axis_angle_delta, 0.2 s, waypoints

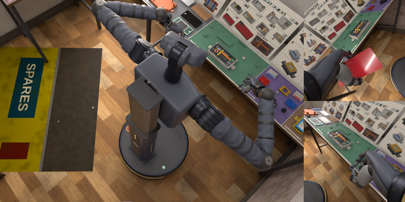R 451 -199 879, -17 36 -92, 91 41 0, 4, tips 17 33 106, 18 60 108, 6 44 66, -10 42 59, -22 41 53. L 370 270 897, -12 -9 -99, -87 48 7, 64, tips 15 -5 124, 24 -87 125, 6 -82 125, -10 -43 56, -22 -41 51. Base. Camera -400 -315 2164, 29 27 -92, 74 -67 4

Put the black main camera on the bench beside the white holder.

right position: 3.7 3.5 -0.4; rotation: 0.47 0.06 -0.88 3.2; gripper: 0.0; thumb: 0.0 0.2 -0.2; index: 0.0 -0.3 -0.2; middle: 0.0 0.0 0.0; ring: 0.0 0.0 0.1; little: 0.0 0.0 0.0
left position: 0.0 0.0 0.0; rotation: -0.88 0.46 -0.13 0.1; gripper: 5.0; thumb: 0.1 -1.0 0.0; index: -0.1 0.7 0.0; middle: 0.0 0.0 0.0; ring: 0.0 0.0 0.0; little: 0.0 0.0 0.0
base: 0.0 0.0 0.0
